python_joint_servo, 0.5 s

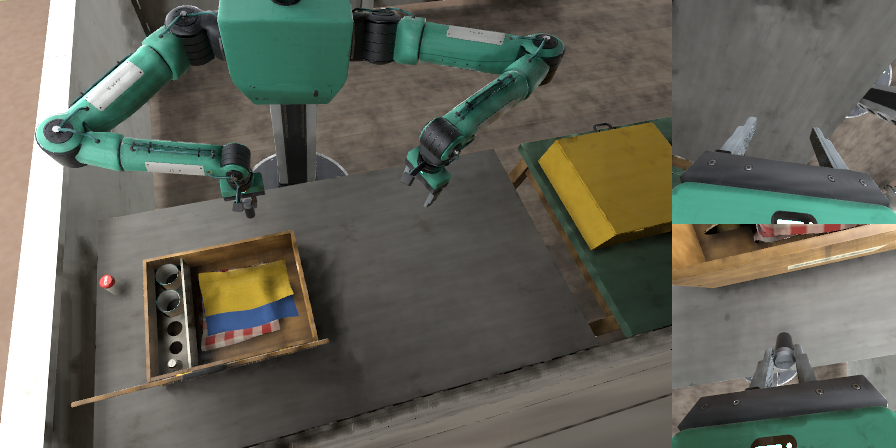R joints 84 42 -100 130 77 -82 79, 408 -137 100, 0 0 -100, 17 -98 0, 28. L joints 112 68 -107 123 99 -89 -6, 465 327 245, -1 0 -100, -87 -49 1, 80. Torso joints 644. Base. Camera 990 28 1092, -45 8 -89, 7 100 6
right.servo_j([1.461, 0.732, -1.752, 2.262, 1.338, -1.430, 1.380])
right.gripper.move(0.028)
left.servo_j([1.956, 1.185, -1.869, 2.149, 1.725, -1.545, -0.113])
left.gripper.move(0.080)
torso.move(0.644)
base.move(0.000, 0.000, 0.000)

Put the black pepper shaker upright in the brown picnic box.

right.servo_j([1.599, 0.785, -1.636, 2.169, 1.559, -1.524, 1.208])
right.gripper.move(0.022)
left.servo_j([1.953, 1.185, -1.871, 2.148, 1.723, -1.542, -0.113])
torso.move(0.646)
